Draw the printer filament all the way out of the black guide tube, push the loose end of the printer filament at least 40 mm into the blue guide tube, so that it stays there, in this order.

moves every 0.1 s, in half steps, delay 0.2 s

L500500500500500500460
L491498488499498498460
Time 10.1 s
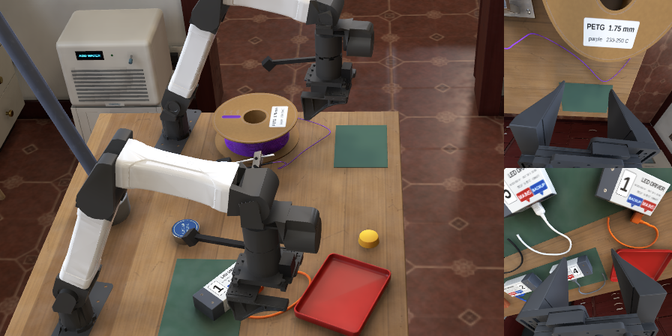C539 R472774492497600501525499597075 L508775636498600500525501597075

L479496466500496492460
L464490444499494487470
L454484425496492483500
L449484418496490481500
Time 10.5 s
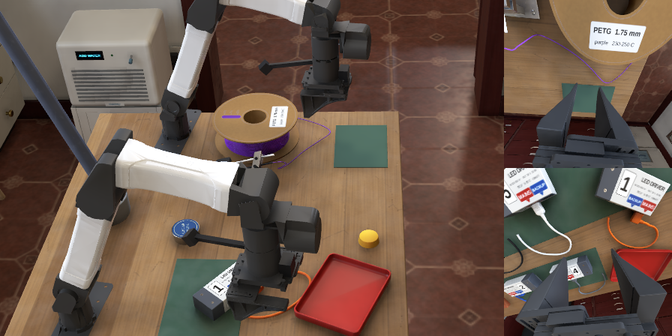C539 R472774492497600501525499597075 L506776632500600500523500597025

L444490415497490479500
L443498412497490479500
L442504414497490479500
L450506423498490481500
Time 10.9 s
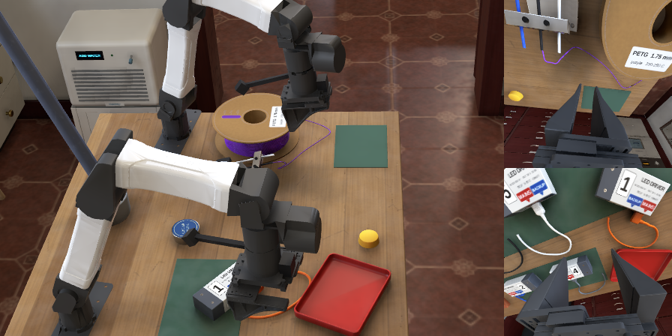C539 R472774492497600501525499597075 L496774615513599498517500598023

L457506437497492485500
L471504456498494489500
L484500480
hold
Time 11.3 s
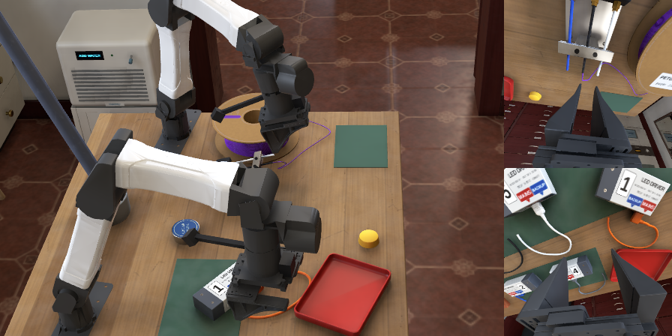C539 R472774492497600501525499597075 L488775600523597497512500599023

hold
L505510503500498498500
L512524503502496500500
L514532503504496501500
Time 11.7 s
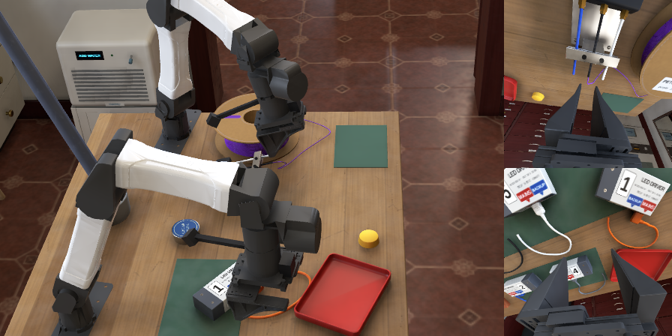C539 R472774492497600501525499597075 L487776599525597497511500599023

L516536504
L515538506506498499500
L514534503
L510528502
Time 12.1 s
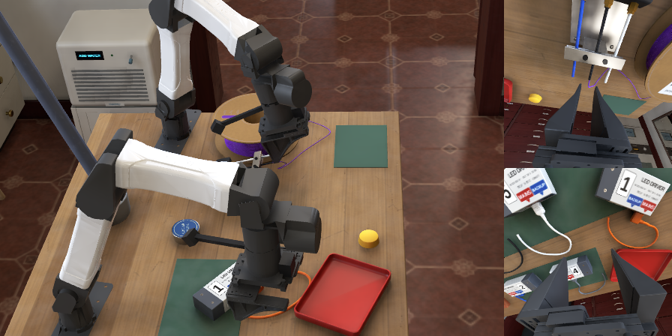C539 R472774492497600501525499597075 L489780598525597498510499600023

L508520502
L505514503
hold
hold
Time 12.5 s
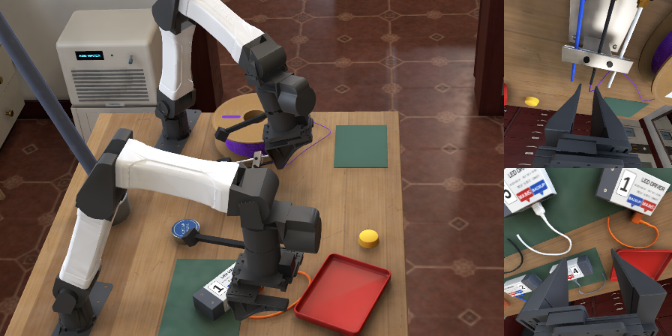C539 R472774492497600501525499597075 L490784598525597499509498600023

L503508505502500500477
hold
hold
hold
hold
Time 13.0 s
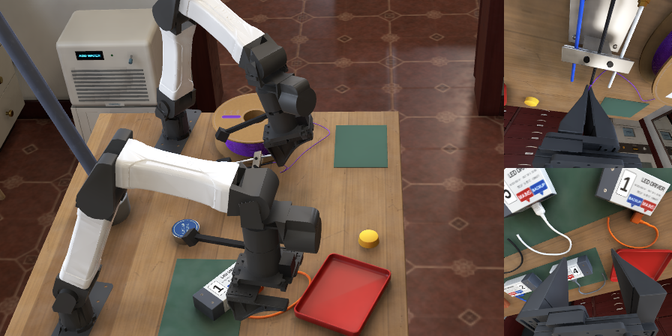C539 R472774492497600501525499597075 L491784598525597499509498600000

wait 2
L510504502501500502500
L520500501
L530494497
L536490494
L540490495
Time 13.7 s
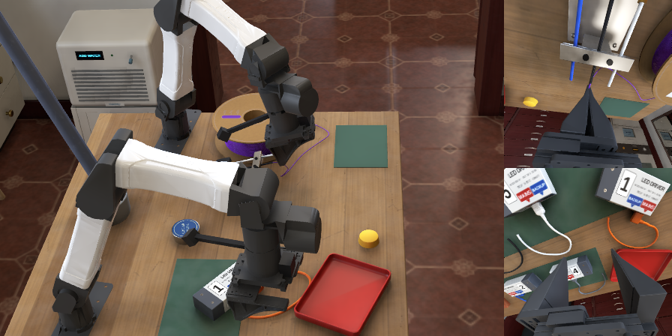C539 R472774492497600501525499597075 L492784598524597500509498600000

L540490497
L537492499
L535494498
L531496497
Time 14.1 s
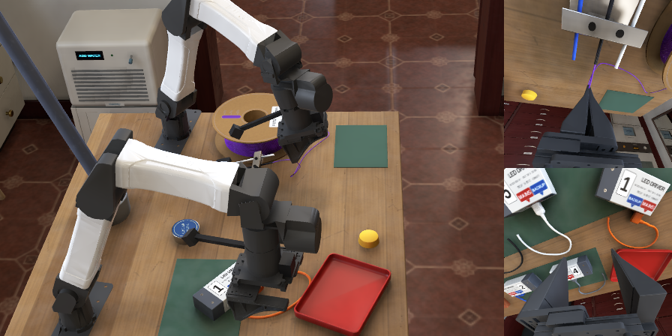C539 R472774492497600501525499597075 L499782597525597500509498600000

L525496498
hold
L508500500
hold
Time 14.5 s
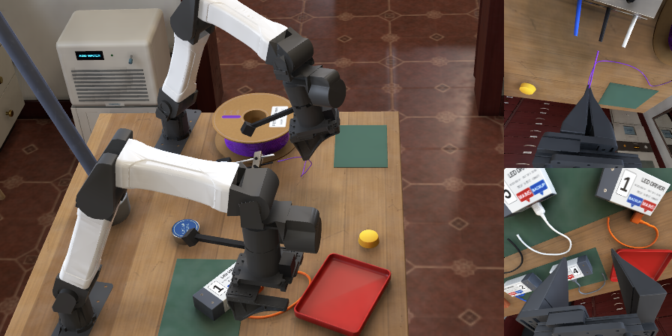C539 R472774492497600501525499597075 L504780597525597500509498600000

hold
L502502492
L500502482502500500500
L500502475
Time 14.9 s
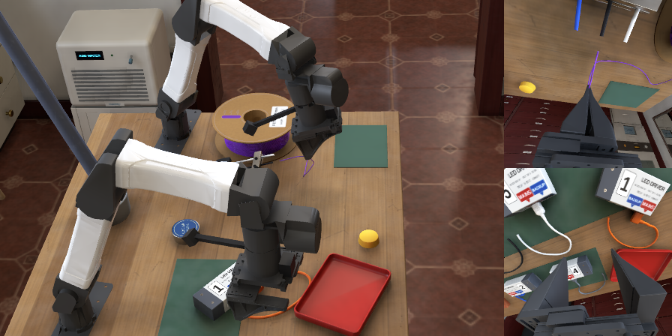C539 R472774492497600501525499597075 L505780597525597500509498600000

L495502468
L493502470
L491502475
L491500486500500500500
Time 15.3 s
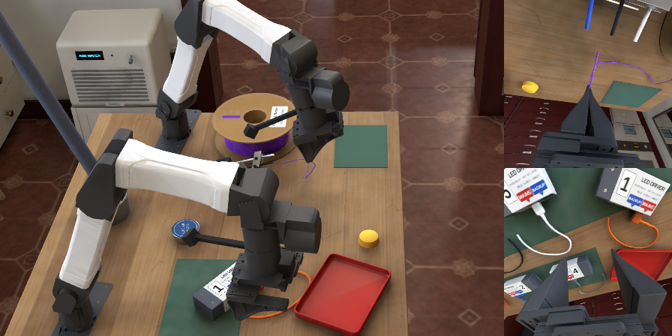C539 R472774492497600501525499597075 L505780593525597501509497600000

L492496492499500498500
L492498498
L492498500
hold
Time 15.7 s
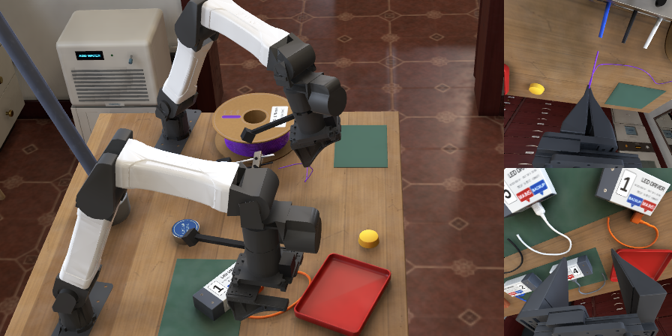C539 R472774492497600501525499597075 L504780590525597500509498600000

hold
hold
L494492499499498498500
L492492498
L492492498
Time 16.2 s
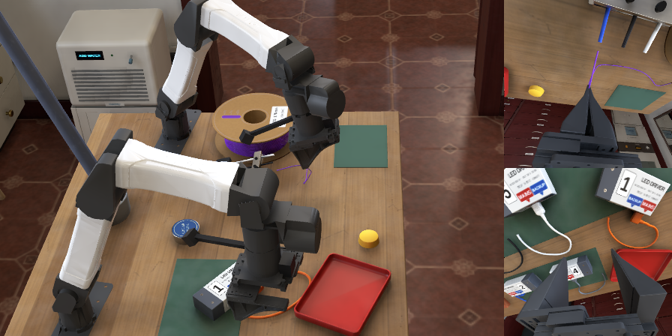C539 R472774492497600501525499597075 L503781590525597500510497599000

L494492499499498498500
L494494501
L494494501
hold
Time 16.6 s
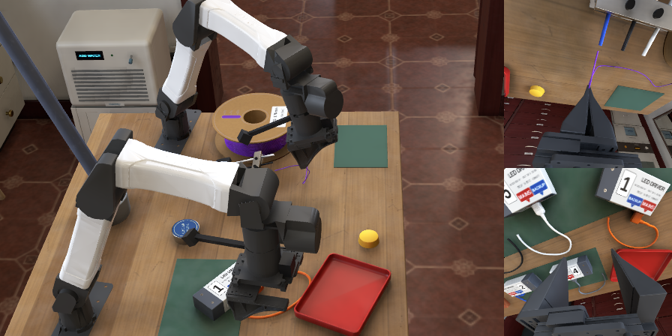C539 R472774492497600501525499597075 L502780590525597500509498600000

L496492499
hold
hold
L496496501500498500500
hold
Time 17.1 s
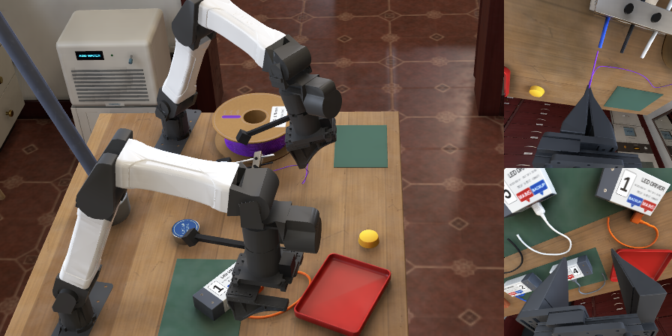C539 R472774492497600501525499597075 L501780590525597500508498600000

L493496504502498500500
L490498506501498502500
L490498506501496502500
L491498504501496502500
L491498504
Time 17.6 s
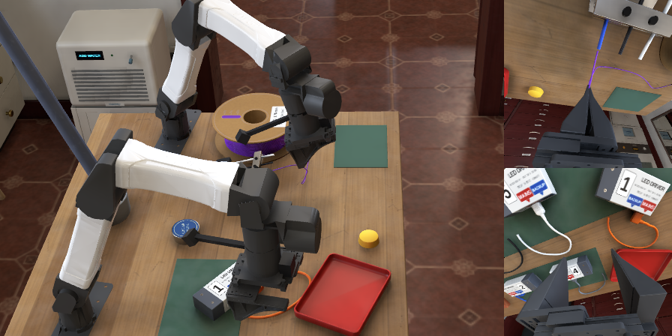C539 R472774492497600501525499597075 L501780591524597501507497600000

L489498502500498500500
hold
hold
L496494499499500498500
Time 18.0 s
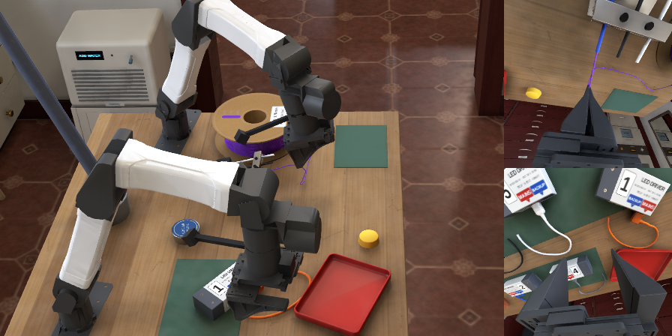C539 R472774492497600501525499597075 L500781591522597502505497600000

hold
hold
L494496501
L487498501
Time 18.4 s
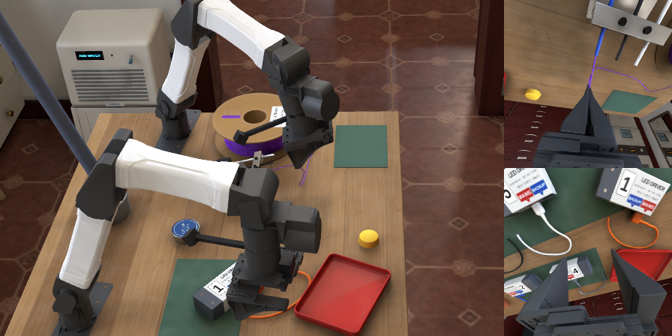C539 R472774492497600501525499597075 L499781591522597502505496600000

L484500500
L482500498
L480500499
L477500501
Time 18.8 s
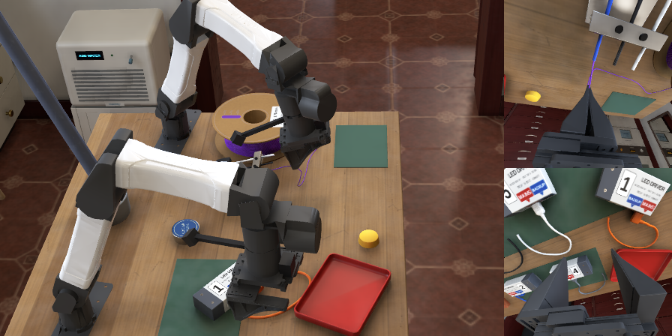C539 R472774492497600501525499597075 L497782591522598502506496600000

L475500500
L475502500
L477502501
L479502501
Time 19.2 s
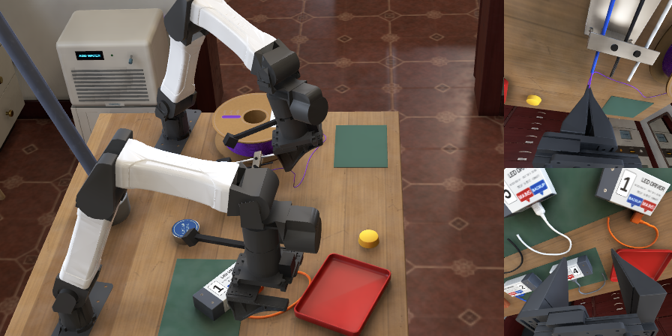C539 R472774492497600501525499597075 L493783591522598502505497600000

L484500500
L485500501
L487498501
L491498502
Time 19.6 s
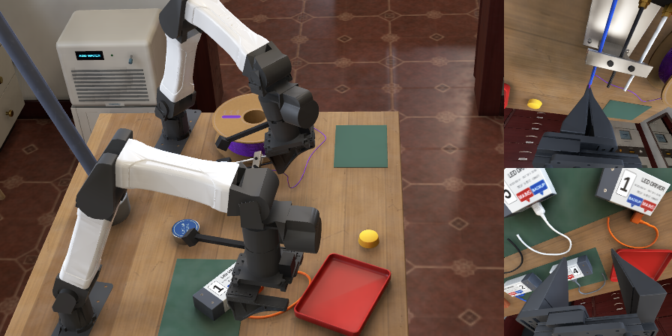C539 R472774492497600501525499597075 L490784591523597502505497600000

hold
hold
L500500500
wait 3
L500500500500500500527
hold
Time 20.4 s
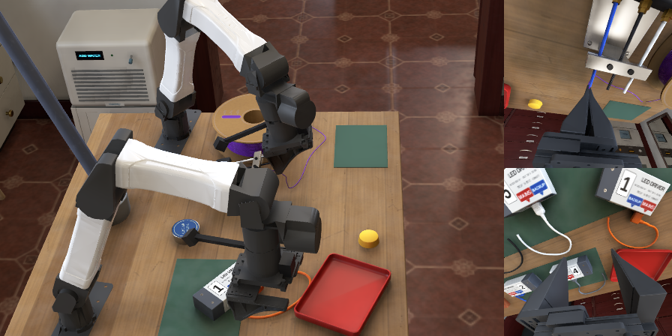C539 R472774492497600501525499597075 L489784591523597502505497600000

hold
hold
hold
hold
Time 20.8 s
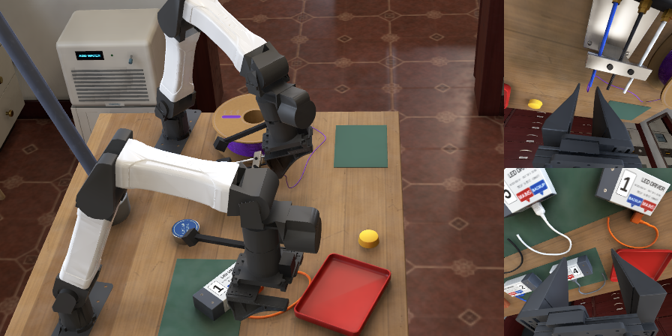C539 R472774492497600501525499597075 L489784591523597502505497600027

L498498500
L494480501
L489454502
L495428497
L506412491
L514412491
L516426493
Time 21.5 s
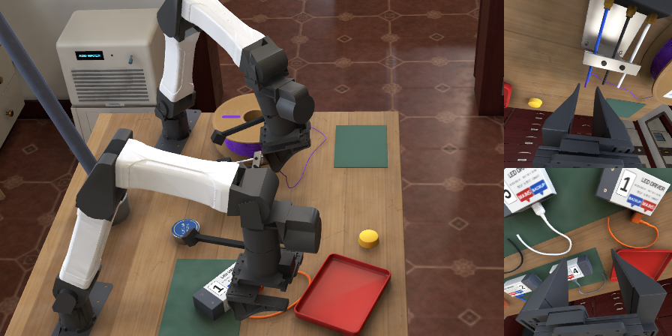C539 R472774492497600501525499597075 L488779592521598503505495600027

L511456498
hold
hold
L504502501
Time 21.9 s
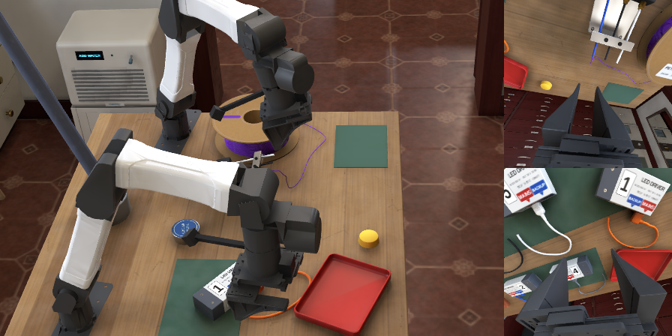C539 R472774492497600501525499597075 L490764591524597501505498600027

hold
hold
hold
hold
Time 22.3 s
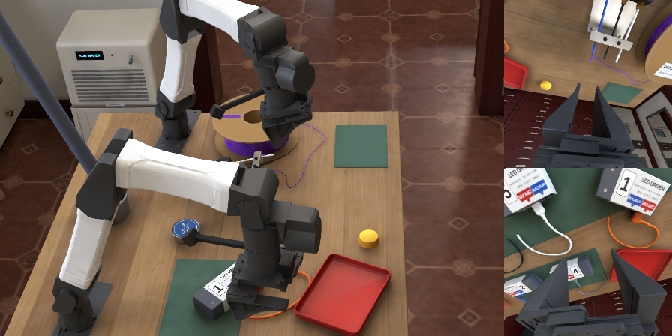C539 R472774492497600501525499597075 L490764591523597501505497600027

hold
hold
hold
hold
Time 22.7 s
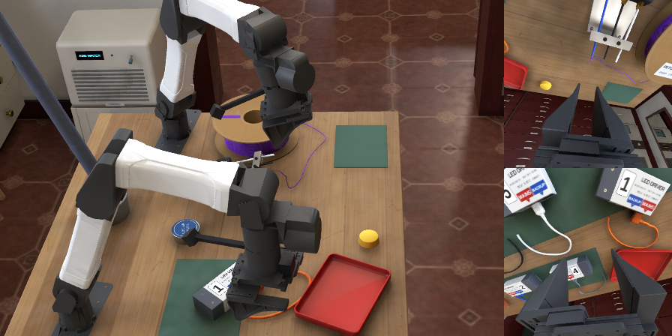C539 R472774492497600501525499597075 L490763591523597501505497600027

done
